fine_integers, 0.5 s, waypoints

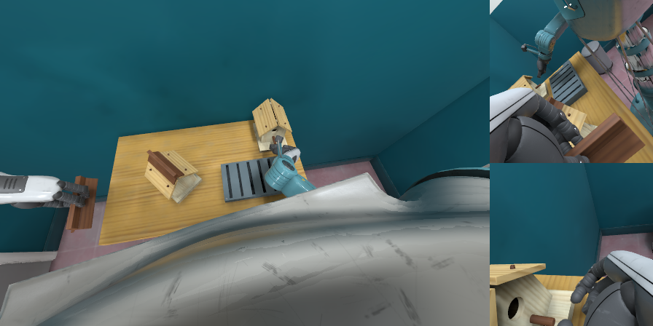R 391 -248 82, 82 9 -56, -13 -93 -35, 13, tips 17 27 106, 18 67 108, 6 44 74. L 307 344 237, 0 0 -100, 3 100 0, 7, tips 15 -35 124, 22 -56 125, 4 -57 125. Base. Camera 95 -18 652, 42 -13 -90, -29 -96 0
39105,-24772,8225,-25361,4078,-13173,1314,1747,2696,10638,1759,6651,10779,638,4368,7374,30728,34388,23711,457,31386,29,708,1511,-3472,12374,2181,-5624,12496,370,-5736,12498,0,0,0

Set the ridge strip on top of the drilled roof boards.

39108,-24773,8228,-25360,4078,-13174,1371,1741,2705,10631,1758,6578,10768,639,4377,7364,30725,34388,23682,477,31396,-39,0,1628,-4883,11880,2080,-4651,12109,400,-5235,12287,97,-1663,-1343
